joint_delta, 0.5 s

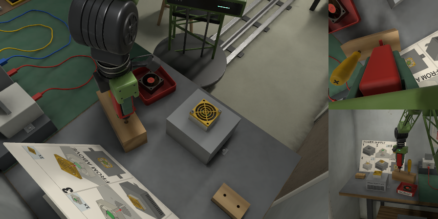R joints 3 36 97 0 48 42, 870 -48 956, 0 0 -100, 71 70 0, 41. Torso joints 560. Camera 1173 131 1472, -52 -13 -85, -26 96 1

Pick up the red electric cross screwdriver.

R498459450500590502490
